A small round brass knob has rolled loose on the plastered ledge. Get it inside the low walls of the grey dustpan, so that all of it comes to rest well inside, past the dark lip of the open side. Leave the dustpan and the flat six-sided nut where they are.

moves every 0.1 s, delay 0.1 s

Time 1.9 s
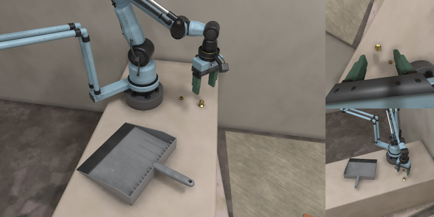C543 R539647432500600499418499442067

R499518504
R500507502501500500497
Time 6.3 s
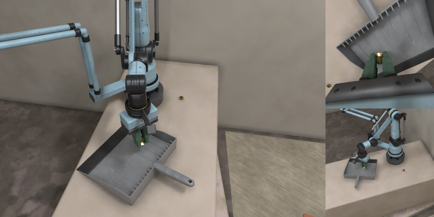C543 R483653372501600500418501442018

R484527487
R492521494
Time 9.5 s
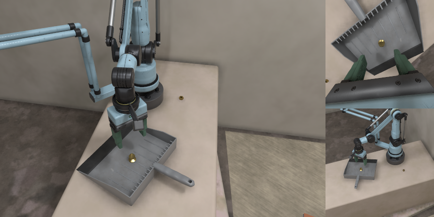C543 R478643372500600500418500442070

R500482507
R500493503
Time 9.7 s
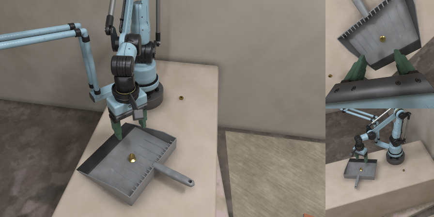C543 R478637374500600500418500442070

hold
hold
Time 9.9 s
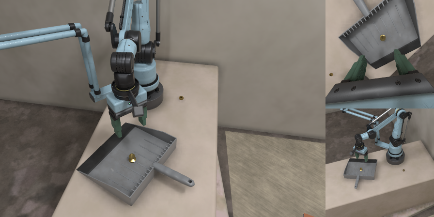C543 R478637374500600500418500442070

hold
hold
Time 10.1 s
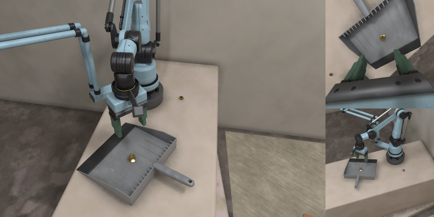C543 R478637374500600500418500442070

hold
hold
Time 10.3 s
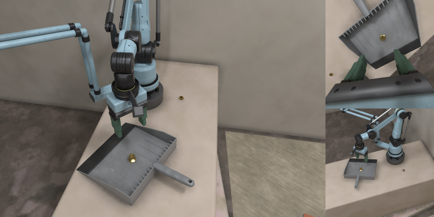C543 R478637374500600500418500442070

hold
hold
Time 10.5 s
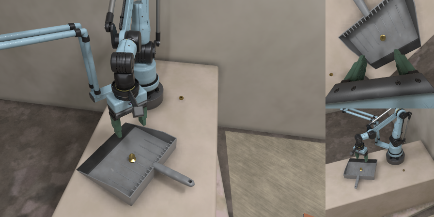C543 R478637374500600500418500442070

done
